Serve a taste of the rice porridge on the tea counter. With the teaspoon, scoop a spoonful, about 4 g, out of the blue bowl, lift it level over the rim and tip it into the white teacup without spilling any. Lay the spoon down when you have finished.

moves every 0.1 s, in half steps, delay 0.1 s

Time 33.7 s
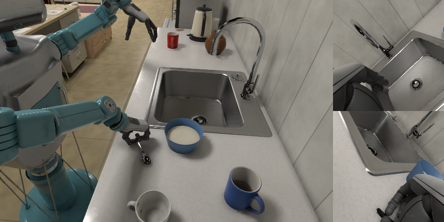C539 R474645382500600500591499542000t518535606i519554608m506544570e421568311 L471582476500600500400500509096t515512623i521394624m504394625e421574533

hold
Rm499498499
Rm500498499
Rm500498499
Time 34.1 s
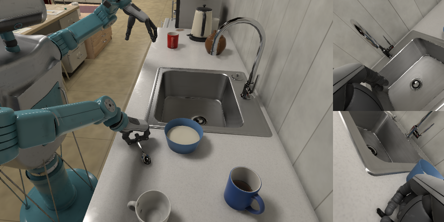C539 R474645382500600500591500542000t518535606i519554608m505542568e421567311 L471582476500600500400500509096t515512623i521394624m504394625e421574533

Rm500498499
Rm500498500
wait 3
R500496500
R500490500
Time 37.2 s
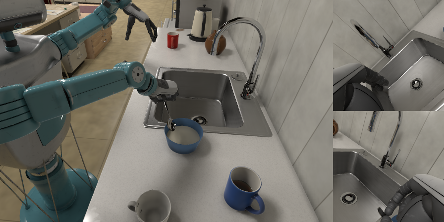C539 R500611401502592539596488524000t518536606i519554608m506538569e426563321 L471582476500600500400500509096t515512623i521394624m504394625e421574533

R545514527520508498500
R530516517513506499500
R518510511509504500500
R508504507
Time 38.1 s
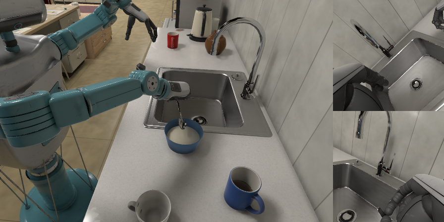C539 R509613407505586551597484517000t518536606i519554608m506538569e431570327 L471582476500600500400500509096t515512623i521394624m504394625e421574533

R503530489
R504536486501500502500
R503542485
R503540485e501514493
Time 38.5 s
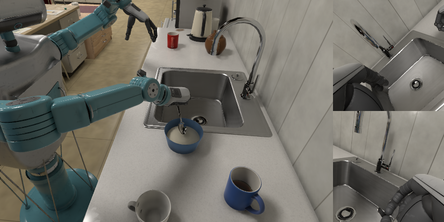C539 R510619405505586551597485517000t518536606i519554608m506538569e432573326 L471582476500600500400500509096t515512623i521394624m504394625e421574533

R504536482498500501500
R505528476496500500500
R507520468493500499500
R507512468490500499500
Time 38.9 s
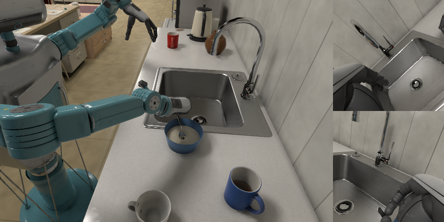C539 R511626401504587550597485517000t518536606i519554608m506538569e432576324 L471582476500600500400500509096t515512623i521394624m504394625e421574533

R505506476
R503502489495500498500
R502502495
R500500500492498498500
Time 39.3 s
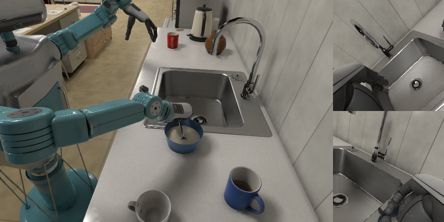C539 R512628396505589546597485518000t518536606i519554608m506538569e431577323 L471582476500600500400500509096t515512623i521394624m504394625e421574533

R495498516453498490500
R493494529414500482500
R496488525412502479500e514438605
R499492510433502483500e513486568
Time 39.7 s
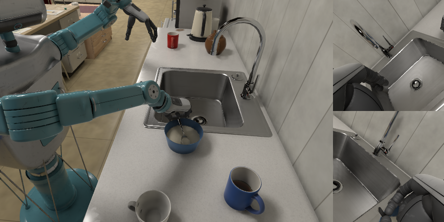C539 R511628397511598516596486524000t518536606i519554608m506538569e433567333 L471582476500600500400500509096t515512623i521394624m504394625e421574533

R500498500463500491500
R499498503
R498496505
R500496504503500501500
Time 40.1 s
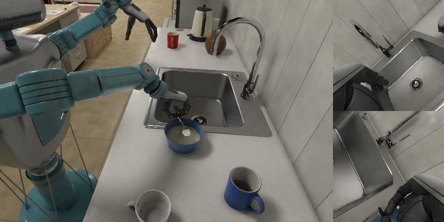C539 R511627398519597485595486528000t518536606i519554608m506538569e434565343 L471582476500600500400500509096t515512623i521394624m504394625e421574533

R499498503
R499498503
R498496504502500499500
R499496503
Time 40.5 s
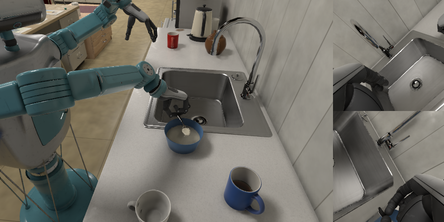C539 R511627398518597486595486527000t518536606i519554608m506538569e434565343 L471582476500600500400500509096t515512623i521394624m504394625e421574533

R499498503
R499498503501500502500
R499498503
R499498503
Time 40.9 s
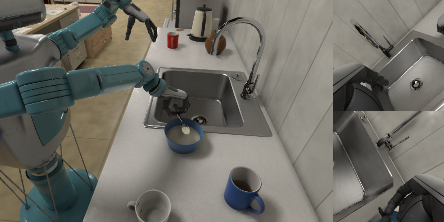C539 R511626399518597487595486527000t518536606i519554608m506538569e434565343 L471582476500600500400500509096t515512623i521394624m504394625e421574533

R498498505
hold
R499498503
R499498503
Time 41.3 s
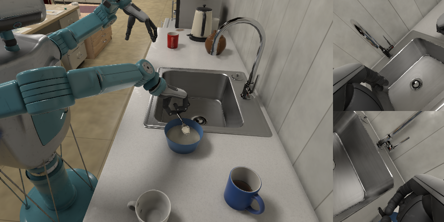C539 R511626400518598487595486527000t518536606i519554608m506538569e434565343 L471582476500600500400500509096t515512623i521394624m504394625e421574533

R500498504
R500498504
R499498503
R499498503
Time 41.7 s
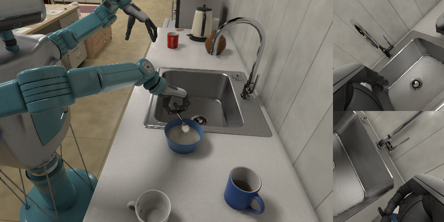C539 R511625401518598487595486527000t518536606i519554608m506538569e434565344 L471582476500600500400500509096t515512623i521394624m504394625e421574533

R498498504
R498498505
hold
R499498503
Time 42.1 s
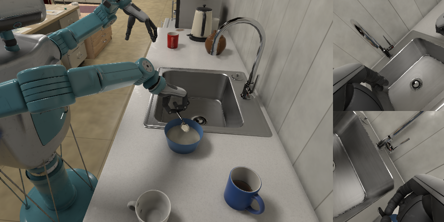C539 R511625401518598487595486527000t518536606i519554608m506538569e434565344 L471582476500600500400500509096t515512623i521394624m504394625e421574533

R499498503
hold
R499498503
R499498503
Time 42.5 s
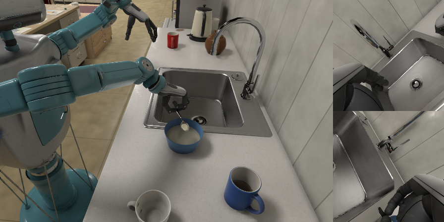C539 R510625402518598487595486527000t518536606i519554608m506538569e434565345 L471582476500600500400500509096t515512623i521394624m504394625e421574533

R500498504
hold
R499500503
R499498503
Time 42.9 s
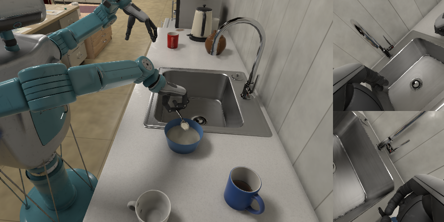C539 R510624403518598487595486527000t518536606i519554608m506538569e435564345 L471582476500600500400500509096t515512623i521394624m504394625e421574533

R498498504
R499498503
R499498503
R499498503
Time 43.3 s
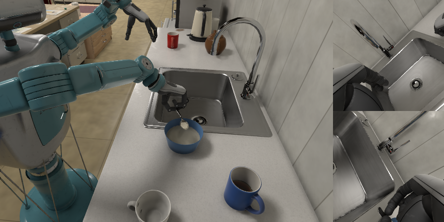C539 R510624403518598487595486527000t518536606i519554608m506538569e435564346 L471582476500600500400500509096t515512623i521394624m504394625e421574533

R500498504
hold
R499500503
R498500504
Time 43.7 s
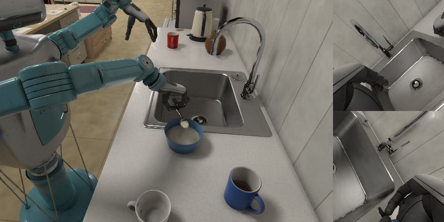C539 R510624404518597487595486527000t518536606i519554608m506538569e435564346 L471582476500600500400500509096t515512623i521394624m504394625e421574533

hold
hold
hold
hold
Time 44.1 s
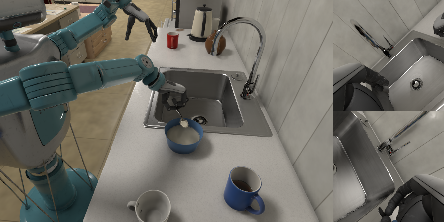C539 R510624404518597487595486527000t518536606i519554608m506538569e435564347 L471582476500600500400500509096t515512623i521394624m504394625e421574533

hold
hold
hold
R500500500505500502500
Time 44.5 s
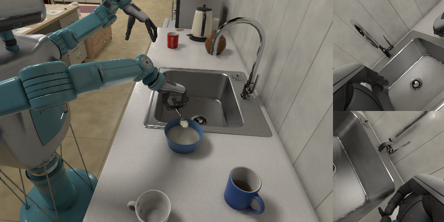C539 R510624404518597487595486527000t518536606i519554608m506538569e435564347 L471582476500600500400500509096t515512623i521394624m504394625e421574533

R500500500513500502500
R501502497524500505500
R501502497532500507500
R500504496534500508500
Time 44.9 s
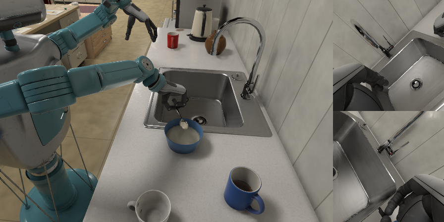C539 R510624405516599496595485526000t518536606i519554608m506538569e435566343 L471582476500600500400500509096t515512623i521394624m504394625e421574533

R502506495533500509500
R502506495533500509500
R502506492534500508500
R503506489534498508500
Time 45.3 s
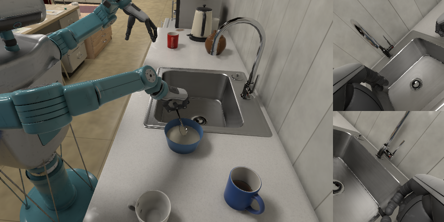C539 R510625405510598520596486522000t518536606i519554608m506538569e434571334 L471582476500600500400500509096t515512623i521394624m504394625e421574533

R503508485533498509500
R505510481527500508500
R507512475519500505500
R506514474505500502500
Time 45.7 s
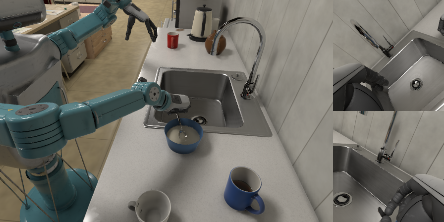C539 R510626403504591542597487520000t518536606i519554608m506538569e433578326 L471582476500600500400500509096t515512623i521394624m504394625e421574533

R505514476492500498500
R504510482489500497500
R503506489492500498500
R501504493495500498500
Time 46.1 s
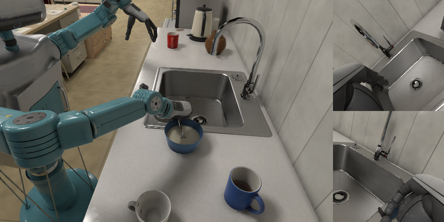C539 R511629398504591541597486520000t518536606i519554608m506538569e432580324 L471582476500600500400500509096t515512623i521394624m504394625e421574533

R502502496
R501502497497500499500
R501502497
R501502497497500499500
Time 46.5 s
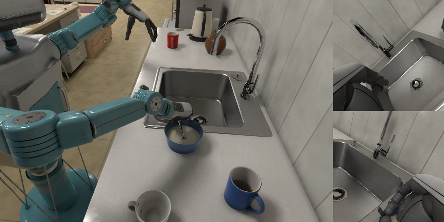C539 R512630396505592539597486520000t518536606i519554608m506538569e432580324 L471582476500600500400500509096t515512623i521394624m504394625e421574533

R500500500490500499500
R496494514451500491500
R494490522414500482500
R496488518416502478500
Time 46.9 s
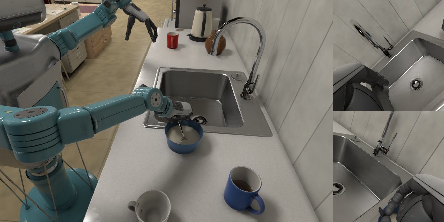C539 R512630396507597525597487522000t518536606i519554608m506538569e433576328 L471582475500600500400500509096t515512623i521394624m504394625e421574533

R499490507443502484500t500503498e505456573
R500492500476500495500e496478534
R500488500500500500500t500503499
R500492500505500502500
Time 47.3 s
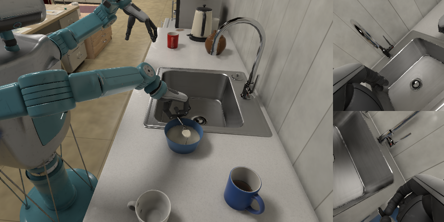C539 R512628397518597483595487527000t518535606i519554608m506538569e435566343 L471582476500600500400500509096t515512623i521394624m504394625e421574533

hold
hold
R501500502
hold
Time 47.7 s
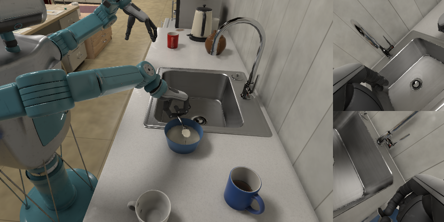C539 R512626397517597485595487527000t518535607i519553608m506538569e435566342 L471581476500600500400500509096t515512623i521394624m504394625e421574533

hold
hold
hold
hold
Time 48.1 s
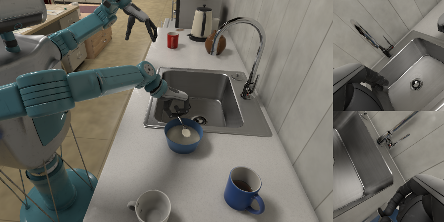C539 R512627397517597485595487527000t518535607i519553608m506538569e435566342 L471582476500600500400500509096t515512623i521394624m504394625e421574533

hold
R502502499493502516500
R503502501485502529500
R500500504488500523500
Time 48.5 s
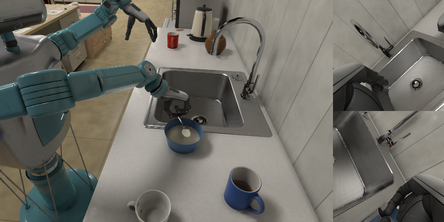C539 R512627397513598484596491527000t518535607i519553608m506538569e435566344 L471582476500600500400500509096t515512623i521394624m504394625e421574533

R498500504
R498498501
R499496503
R500496504
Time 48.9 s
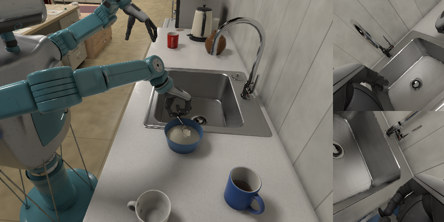C539 R511627397503598478596503527000t518535607i519553608m506538569e436568349 L471581476500600500400500509096t515512623i521394624m504394625e421574533

R500496504
R500496504
hold
R498498504
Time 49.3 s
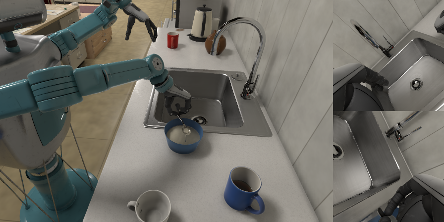C539 R511626398503598478596503527000t518535607i519553608m506538569e436567349 L471582476500600500400500509096t515512623i521394624m504394625e421574533

R498496504
hold
R500498504
R500498504
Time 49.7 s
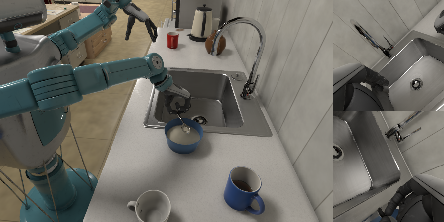C539 R511625399504598478596502527000t518535607i519553608m506538569e436567350 L471582476500600500400500509096t515512623i521394624m504394625e421574533

R499498503
R499498503
R499496503
R500496504
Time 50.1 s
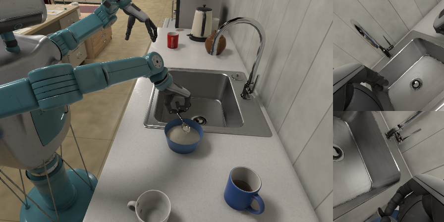C539 R511625400504598478596503527000t518535607i519553608m506538569e436567350 L471582476500600500400500509096t515512623i521394624m504394625e421574533

hold
R498498504
R498498504
R498496505
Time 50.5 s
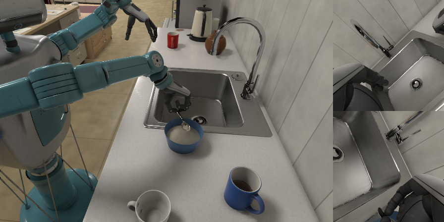C539 R511624400503598478596503527000t518535607i519553608m506538569e436567351 L471582476500600500400500509096t515512623i521394624m504394625e421574533

hold
R499498503
R499496503
R500496504
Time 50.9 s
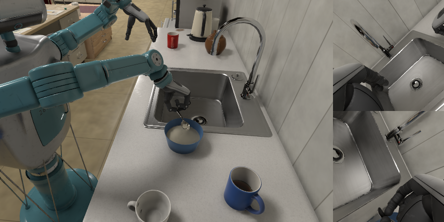C539 R511624401503598478596503527000t518535607i519553608m506538569e436567352 L471582476500600500400500509096t515512623i521394624m504394625e421574533

hold
R499498503
R499496503
R498496505
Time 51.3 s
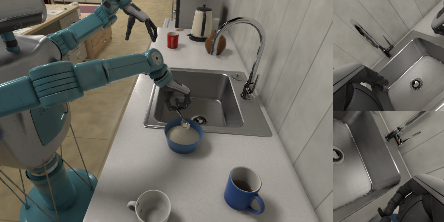C539 R510623402503598478596503527000t518535607i519553608m506538569e436566352 L471582476500600500400500509096t515512623i521394624m504394625e421574533

hold
hold
R500498500
hold
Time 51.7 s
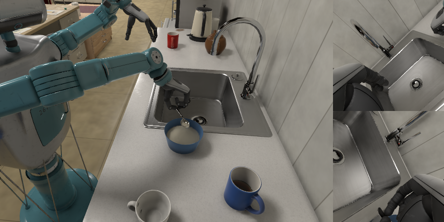C539 R510623402503598478596503527000t518535607i519553608m506538569e436566353 L471582476500600500400500509096t515512623i521394624m504394625e421574533

hold
hold
hold
hold
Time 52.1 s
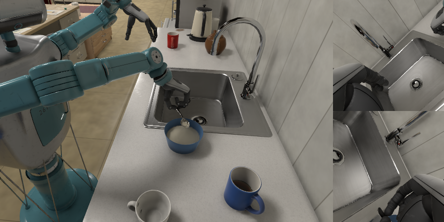C539 R510622403503598478596503527000t518535607i519553608m506538569e436566353 L471582476500600500400500509096t515512623i521394624m504394625e421574533

hold
hold
R500502500506500503500
R500502500514500504500
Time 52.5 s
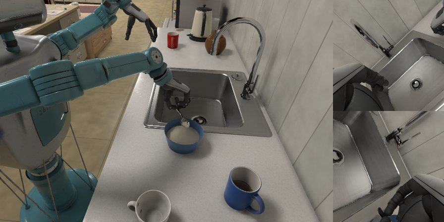C539 R510622403503598478596503527000t518535607i519553608m506538569e436566353 L471582476500600500400500509096t515512623i521394624m504394625e421574533

R500504500525500507500
R498506501530500508500
R502506499534500508500
R501508497535500510500
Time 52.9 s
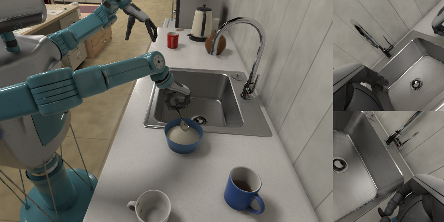C539 R510623403499600494596503527000t518535607i519553608m506538569e436569347 L471582476500600500400500509096t515512623i521394624m504394625e421574533

R502508495535500510500
R501508493535500510500
R502510492535500510500
R503510489533500509500
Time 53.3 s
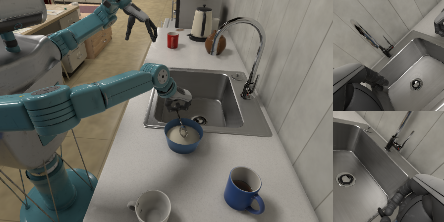C539 R510625404492598519596502528000t518535607i519553608m506538569e437575338 L471582476500600500400500509096t515512623i521394624m504394625e421574533

R506512483527500508500
R505514476519500505500
R506514474505500502500
R506512474493500499500
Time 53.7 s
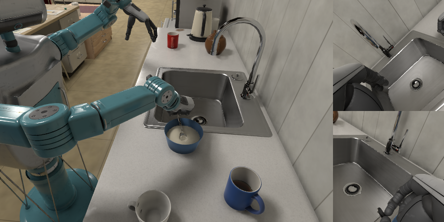C539 R511627401487591538596502528000t518535607i519553608m506538569e436583331 L471582476500600500400500509096t515512623i521394624m504394625e421574533

R504510482490500499500
R501504490495500498500
R502502495497500499500
R502500496497500499500
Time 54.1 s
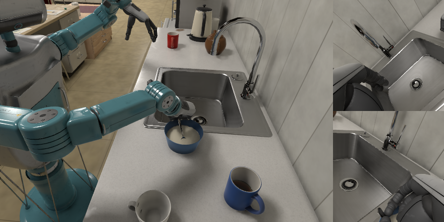C539 R511629397487593535596502528000t518535607i519553608m506538569e436583330 L471582476500600500400500509096t515512623i521394624m504394625e421574533

hold
R499500503492500498500
R496496514451498491500
R493492525413498480500
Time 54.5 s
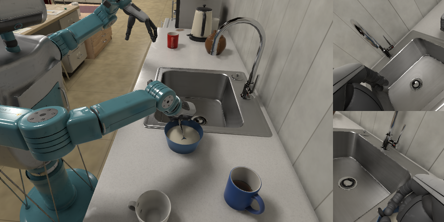C539 R512629396488594532596503528000t518535607i519553608m506538569e436583330 L471582476500600500400500509096t515512623i521394624m504394625e421574533

R496488521412500479500e504424613
R499490507437502483500
R502490496
R500490500496500500500
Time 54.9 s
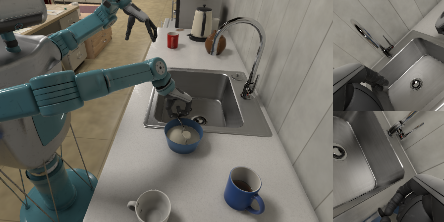C539 R511628397500598479596505526000t518535607i520553608m506538569e437569349 L471582476500600500400500509096t515512623i521394624m504394625e422575533

R499492503
R499498503503500501500 L500500500
hold
hold
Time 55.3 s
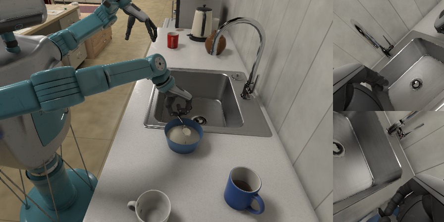C539 R511627398500597477596506526000t518535607i520553608m506538569e437569351 L471582476500600500400500509096t515512623i521394624m504394625e422575533

hold
hold
hold
hold
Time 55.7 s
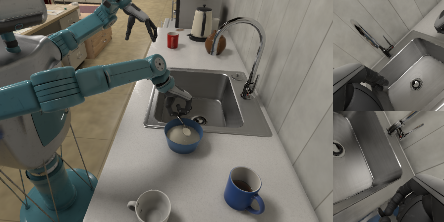C539 R511627398500597477596506526000t518535607i520553608m506538569e437569350 L471582476500600500400500509096t515512623i521394624m504394625e422575533

hold
hold
hold
R498498501
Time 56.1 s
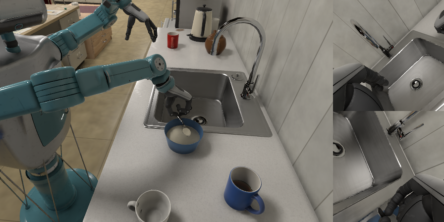C539 R511627398500597477596506526000t518535607i520553608m506538569e437569350 L471582476500600500400500509096t515512623i521394624m504394625e422575533

R499498503
R499496503
R499498503500498500500
R499496503
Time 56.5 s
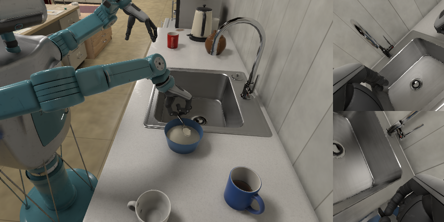C539 R511626398500597477596506526000t518535607i520553608m506538569e437569351 L471582476500600500400500509096t515512623i521394624m504394625e422575533

R499498503501500497500
R498496505501500497500
hold
R499498503
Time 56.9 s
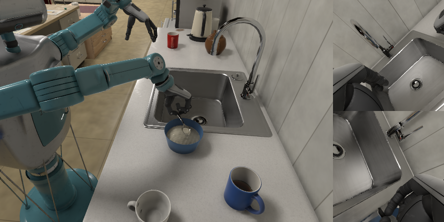C539 R511626399502597478596504527000t518535607i520553608m506538569e436568350 L471582476500600500400500509096t515512623i521394624m504394625e422575533

R499498503
R498496505
hold
R499498503
